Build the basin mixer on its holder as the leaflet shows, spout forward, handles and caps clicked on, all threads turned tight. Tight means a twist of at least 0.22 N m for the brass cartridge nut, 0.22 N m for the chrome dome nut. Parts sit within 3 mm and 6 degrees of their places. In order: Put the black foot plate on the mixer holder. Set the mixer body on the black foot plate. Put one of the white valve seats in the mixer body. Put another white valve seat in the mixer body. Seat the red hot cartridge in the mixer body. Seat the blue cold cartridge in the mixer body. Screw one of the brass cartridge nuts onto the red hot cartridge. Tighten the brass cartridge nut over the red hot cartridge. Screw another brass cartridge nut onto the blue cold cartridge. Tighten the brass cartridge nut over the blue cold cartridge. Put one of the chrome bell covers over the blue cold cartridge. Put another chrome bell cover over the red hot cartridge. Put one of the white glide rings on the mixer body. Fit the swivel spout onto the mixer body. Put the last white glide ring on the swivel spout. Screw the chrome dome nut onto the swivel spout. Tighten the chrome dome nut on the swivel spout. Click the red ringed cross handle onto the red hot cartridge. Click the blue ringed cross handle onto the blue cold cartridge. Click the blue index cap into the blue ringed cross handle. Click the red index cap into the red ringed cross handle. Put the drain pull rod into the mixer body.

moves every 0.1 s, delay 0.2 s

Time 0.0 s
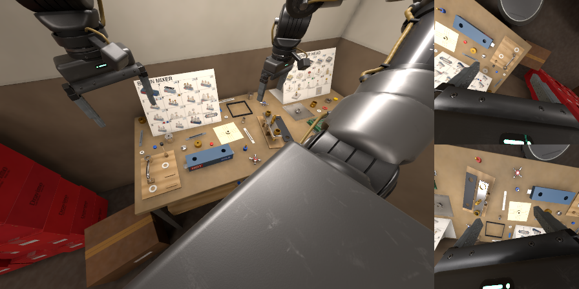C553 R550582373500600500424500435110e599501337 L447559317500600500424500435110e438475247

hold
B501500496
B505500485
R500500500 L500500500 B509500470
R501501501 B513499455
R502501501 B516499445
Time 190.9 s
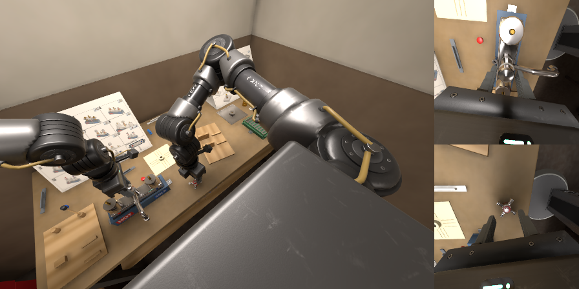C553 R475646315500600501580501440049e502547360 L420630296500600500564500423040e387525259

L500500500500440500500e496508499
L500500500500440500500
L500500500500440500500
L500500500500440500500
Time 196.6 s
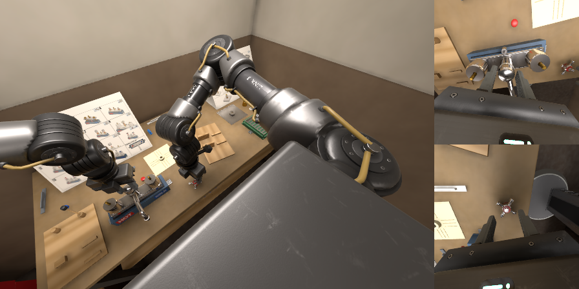C553 R475646315500600501580501440049e502547360 L420631296500600500592500538040e384530258

L500500500500439500500
L500500500500440500500e497508499
L500500500500440500500
L500500500500442500500
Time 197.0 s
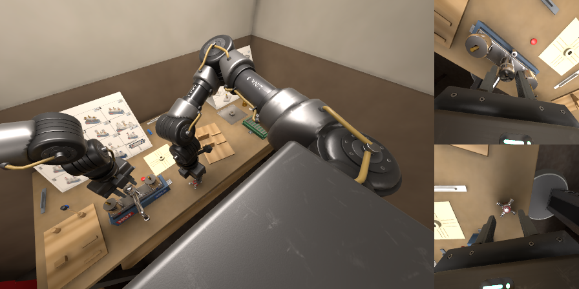C553 R475646315500600501580501440049e502547360 L420631296500600500532500595040e382535257

L501500499500451500500e502497501
L500500500500464500486
L500499500500480500500
L501500500
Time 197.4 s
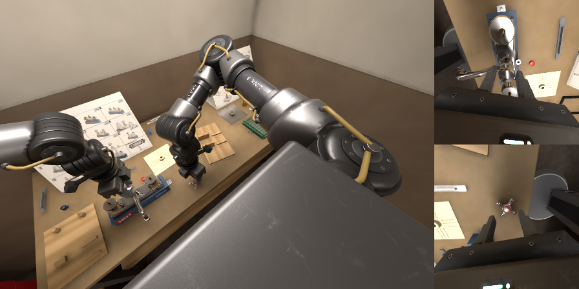C553 R475646315500600501580500440049e503547360 L420631296500600500460500592040e381537257

hold
L500500500500504500490
L500501500500525500490e501494500
L500501500500547500490
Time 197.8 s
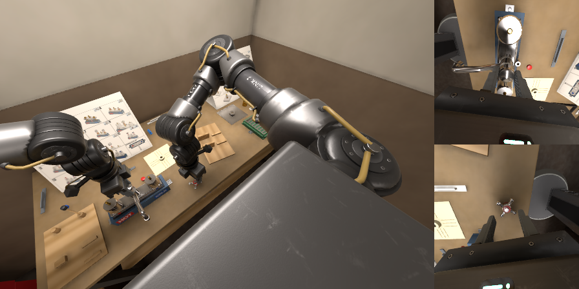C553 R475646315500600501580501440049e502547360 L420631296500600500450500587033e381536257

L500501500500561500500
L500501500500563500500e505490502
L500501500500563500500
L500501500500564500500
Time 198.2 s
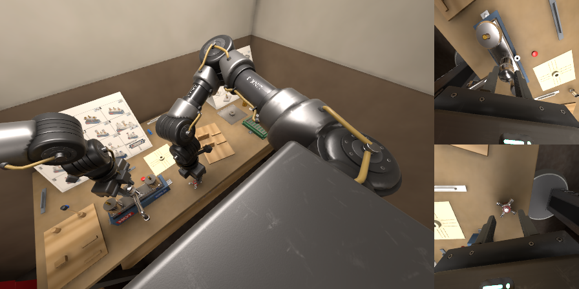C553 R475646315500600501580501440049e502547360 L420631296500600500512500599033e382533257

L500501500500564500500e506489502
L500501500500563500500
L500501500500564500500
L500501500500564500500
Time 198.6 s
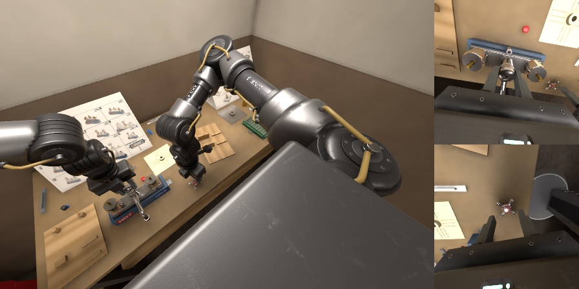C553 R475647315500600501580501440049e502547360 L420631296500600500585500553033e384529258

L500501500500564500500e508489503
L500501500500563500500
L500501500500563500500
L500501500500564500500e509489503
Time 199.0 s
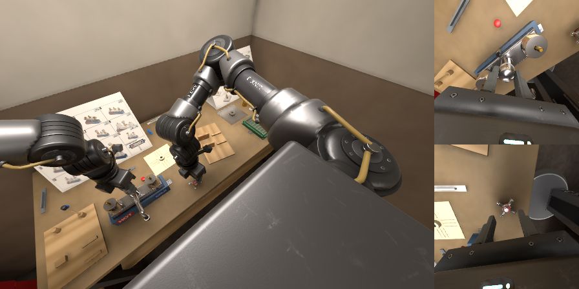C553 R475646315500600501580501440049e502547360 L420631296500600500595500468033e387525259

L500501500500564500500
L500501500500564500500e502499501
L500501500500564500500
L500501500501559500500
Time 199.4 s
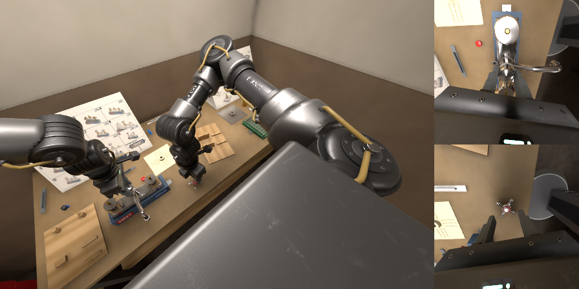C553 R475647315500600501580501440049e502547360 L420631296500600500535500406033e390520260

L500501500501539500500
L500501500500517500500
hold
hold
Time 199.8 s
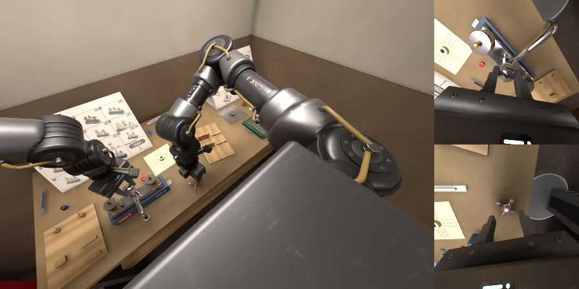C553 R475646315500600501580501440049e502547360 L420631296500600500469500405033e391519260

hold
L500501500500499500510
L500501500500499500508
hold
L500500500
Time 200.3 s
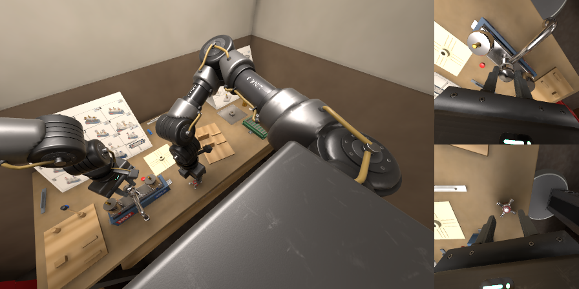C553 R475646315500600501580501440049e502547360 L420631296500600500468500405037e391519260

L500499500501487500500
L500499500500465500500
L500499500500448500500
L500500500500441500500e493508498
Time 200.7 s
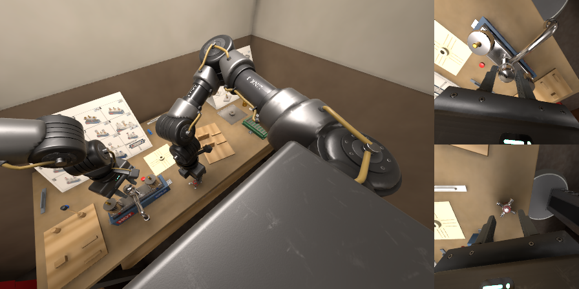C553 R475646315500600501580501440049e502547360 L420631296500600500474500403041e391520260

L500500500500440500500
L500500500500440500500
L501500500500440500500
L500500499500439500500e494509498
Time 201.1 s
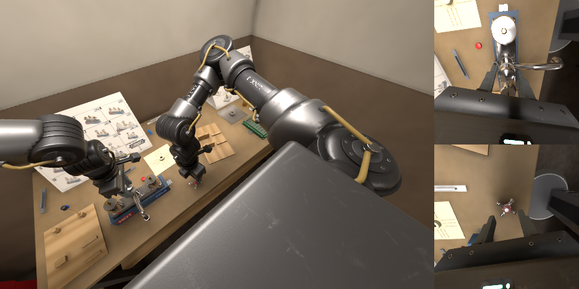C553 R475647315500600501580501440049e502547360 L420631296500600500548500412041e388523259

L500500499500440500500
L500499500500440500500
L500500500500440500500
L500500500500440500500e496509499
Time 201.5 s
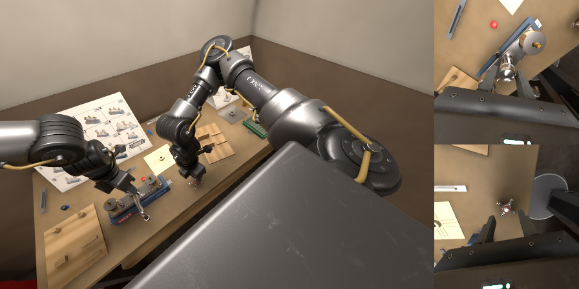C553 R475647315500600501580501440049e502547360 L420631296500600500597500478041e385527258

L500500500500439500500
L500500500500440500500
L501500500500440500500
L500500500500440500500e497508499
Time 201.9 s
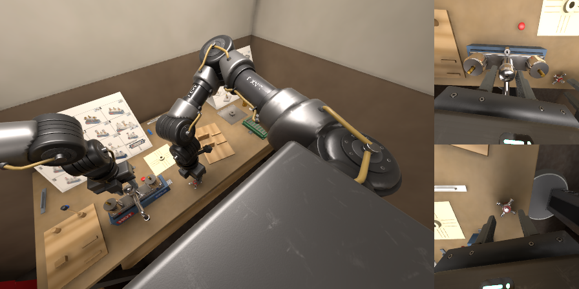C553 R475647315500600501580501440049e502547360 L420631296500600500581500558041e383532257

L500500500500440500500
L500500500500439500500
L500500500500446500500
L500500500500457500500e500499500
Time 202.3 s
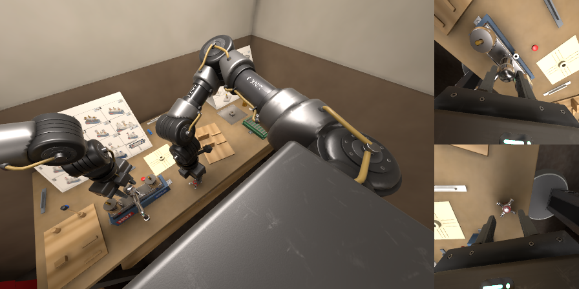C553 R475646315500600501580501440049e502547360 L420631296500600500511500599041e381535257

L500500500500473500485e503490501
L501500500500487500500
hold
L501500500
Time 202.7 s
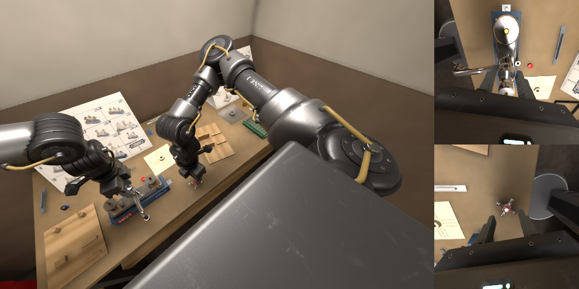C553 R475646315500600501580501440049e502547360 L420631296500600500452500588040e381536257

L501500500500514500490
L501501500500537500490
L501501500500556500500e505490502
L501501500500563500500
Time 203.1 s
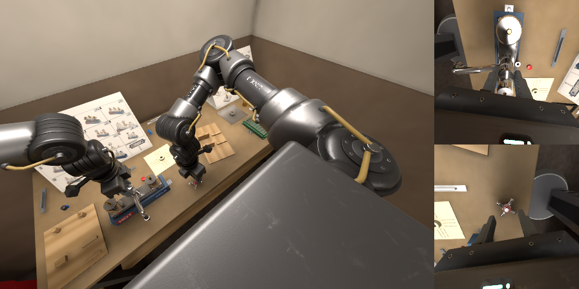C553 R475646315500600501580501440049e502547360 L420631296500600500454500589033e382535257

L501501500500564500500
L501501499500564500500e507490503
L501501499500564500500
L501501499500564501500
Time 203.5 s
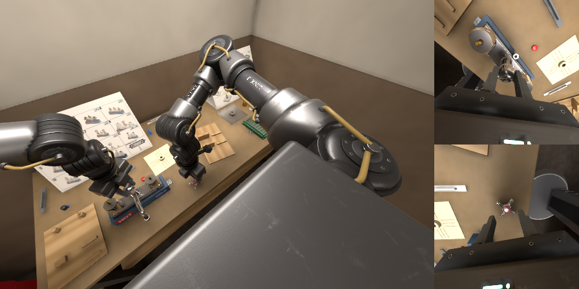C553 R475646315500600501580501440049e502547360 L420631296500600500533500594033e383531258

L501501499500564501500
L501501499500564500500e508488503
L501501499500563500500
L501501499500564501500
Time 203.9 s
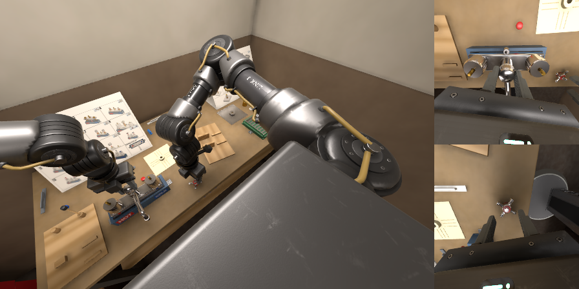C553 R475646315500600501580501440049e502547360 L420631296500600501594500533033e386527258

L500501499500564501500
L500501499499563500500e510490504
L500501499500563500500e506494502
L500501499500563501500e502498501
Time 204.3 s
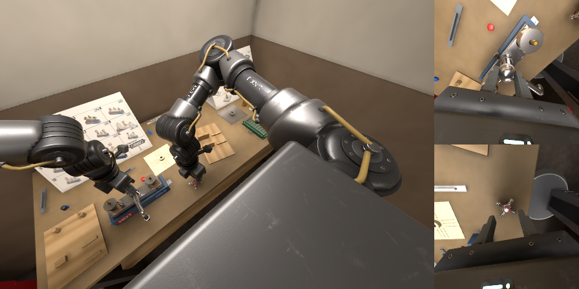C553 R475647315500600501580501440049e502547360 L420631296500600501585500448033e388523259

L500501499500564501500
L500501500500564500500e499502500
L500501500500550500500
L500501500500527500500
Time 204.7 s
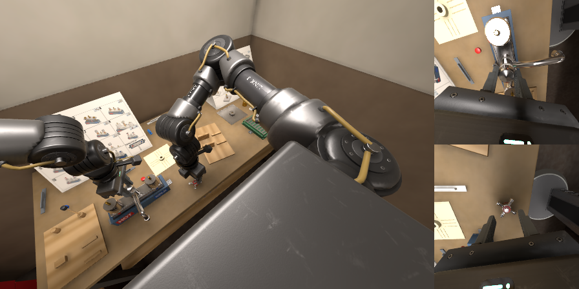C553 R475646315500600501580501440049e502547360 L420631296500600500514500401033e390521260

hold
hold
hold
L500501500501500500510
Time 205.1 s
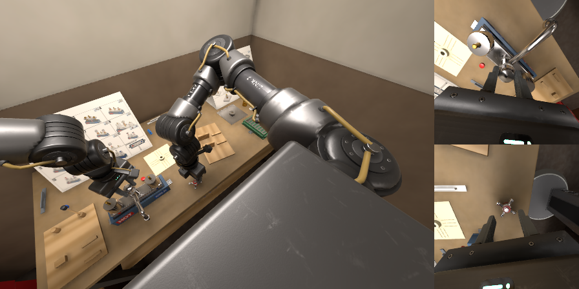C553 R475646315500600501580501440049e502547360 L420631296500600499468500405033e390521260

L500501500501500500507
hold
hold
L500499500500487500500
L500499500500465500500
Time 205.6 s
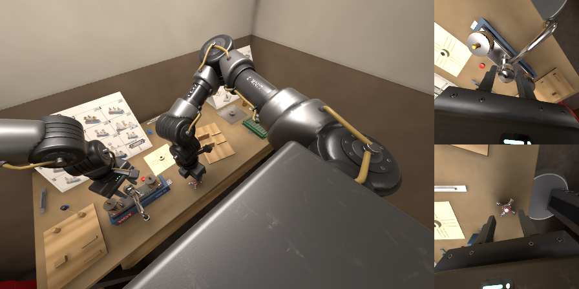C553 R475646315500600501580501440049e502547360 L420631296500600500468500405040e390521260

L500499500500447500500
L500499500500440500500
L500500500500440500500
L500500500500440500500
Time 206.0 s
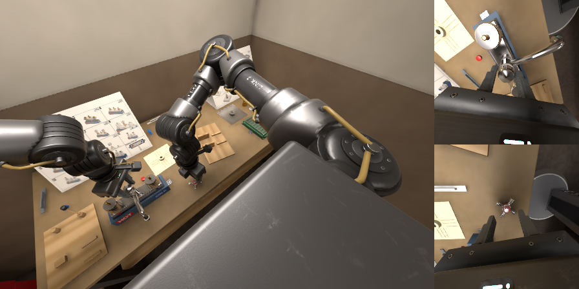C553 R475646315500600501580501440049e502547360 L420631296500600500509500400040e388523259

L500500500500440500500
L500500500500439500500e496508499
L500500499500439500500
L500500499500440500500
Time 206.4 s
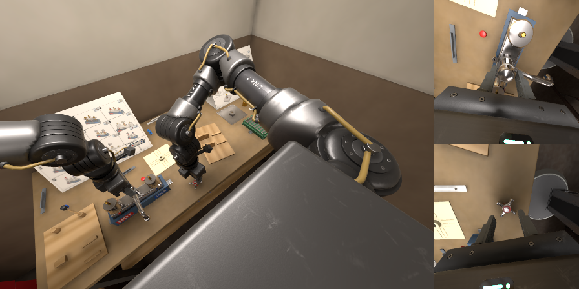C553 R475646315500600501580501440049e502547360 L420631296500600500580500440040e385528258

L500500500500440500500
L500500500500440500500
L500500500500439500500e498508500
L500500500500439500500
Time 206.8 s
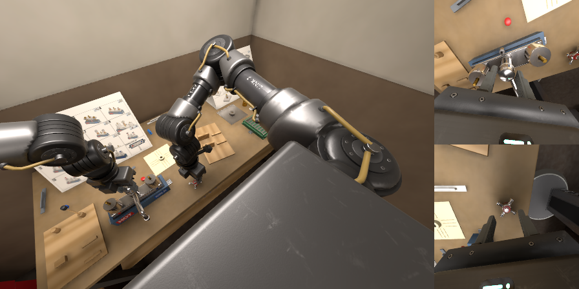C553 R475646315500600501580501440049e502547360 L420631296500600500598500520040e383532257

L500500500500439500500
L500500500500440500500
L500500500500440500500e499505500
L500500500500440500500e502496501
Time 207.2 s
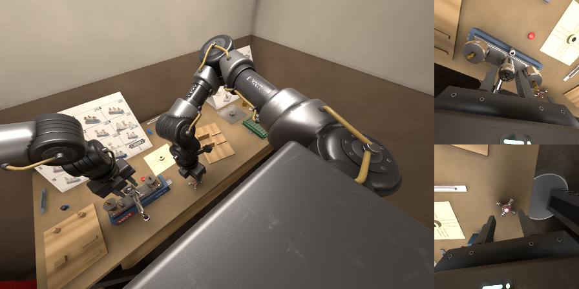C553 R475646315500600501580501440049e502547360 L420631296500600500550500586040e381536257

L500499500500446500500
L501499500500458500500
L501500500500472500486
L499500500500487500500
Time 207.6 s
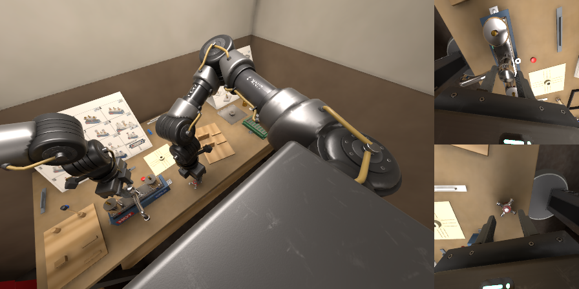C553 R475646315500600501580501440049e502547360 L420631296500600500472500596040e381536257

hold
L500500499
L500500499500514500490e501495500
L500501499500537500490
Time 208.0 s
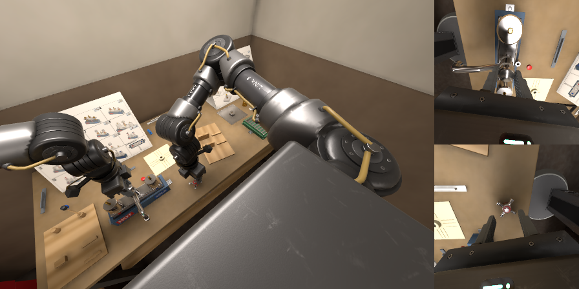C553 R475646315500600501580501440049e502547360 L420631296500600500449500586033e381538257

L500501499500556500500
L500501499500563500500e505490502
L500501500500563500500
L500501500500564500500
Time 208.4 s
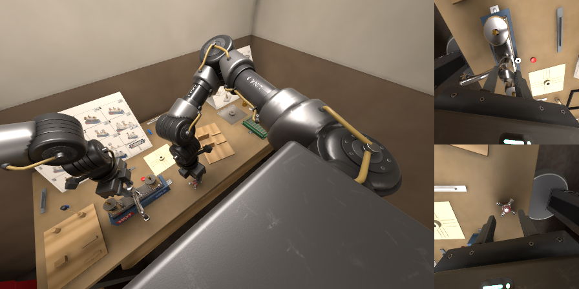C553 R475646315500600501580501440049e502547360 L420631296500600500489500599033e381536257

L500501500500564501500
L500501500500564501500e507488503
L500501500500564500500
L500501500500564500500
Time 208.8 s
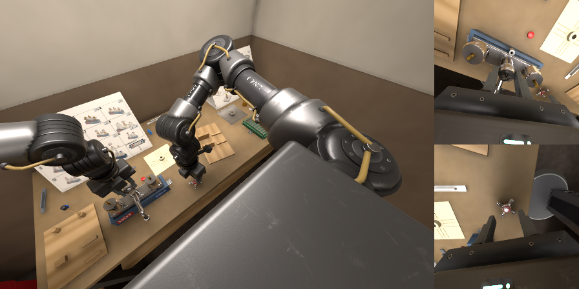C553 R475646315500600501580501440049e502547360 L420631296500600500570500571033e383532258

L500501500500564501500e507490503
L500501500500564501500
L500501500500564501500e508488503
L501501500500564500500
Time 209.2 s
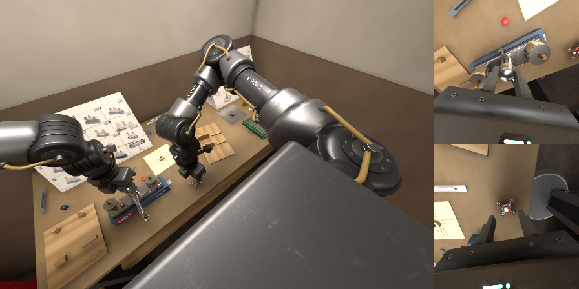C553 R475646315500600501580501440049e502547360 L420631296500600500600500490033e386527258

L501501500500564500500e510488504
L501501500500563500500
L501501500500563500500e506494502
L501501500501564500500e502500501
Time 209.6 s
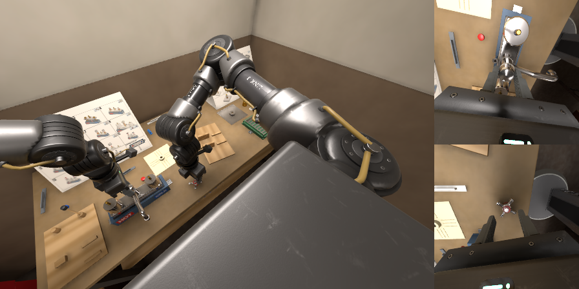C553 R475646315500600501580501440049e502547360 L420631296500600500555500417033e389523259

L501501500501550500500
L501501500500527500500
hold
hold
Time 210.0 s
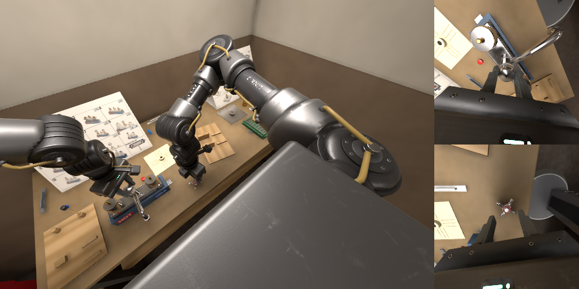C553 R475646315500600501580501440049e502547360 L420631296500600500476500403033e391521260

hold
L501501499501500500510
L501501499501500500507
hold
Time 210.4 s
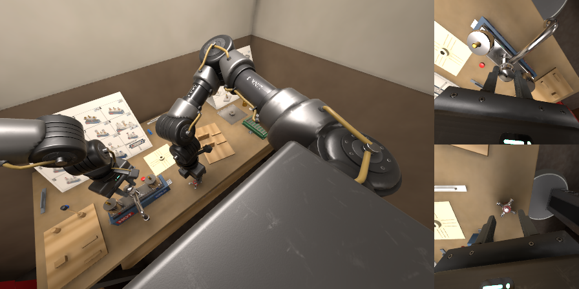C553 R475646315500600501580501440049e502547360 L420631296500600500469500405033e391520260

L500500501500499500500
L500500501500487500500
L500499500500465500500
L500499500500447500500
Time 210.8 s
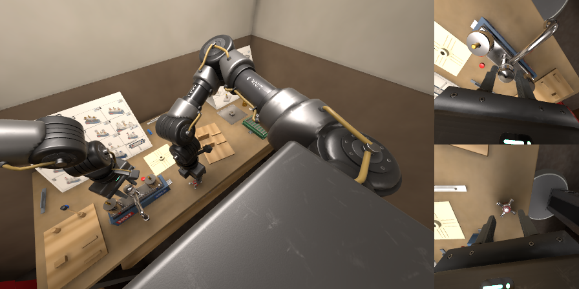C553 R475646315500600501580501440049e502547360 L420632296500600500470500405040e391521260

L499499500500441500500
L500500500500440500500
L500500499500439500500e494509498
L500500500500439500500
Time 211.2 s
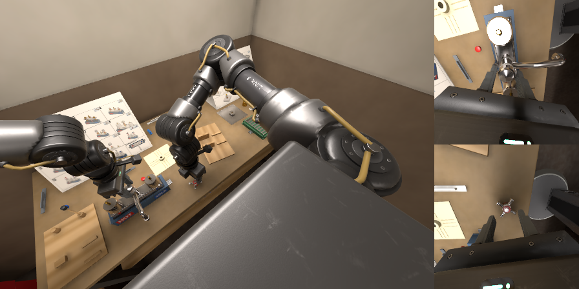C553 R475646315500600501580501440049e502547360 L420631296500600500539500408040e388524259

L500500500500440500500
L500500500500440500500
L500500499500441500500e494510498
L500500500500440500500
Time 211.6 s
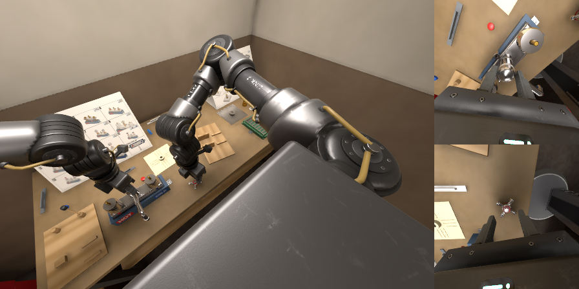C553 R475646315500600501580501440049e502547360 L420631296500600500595500469040e385528258

L500500500500440500500
L500500500500440500500e497508499
L500500500500440500500
L501500500500439500500
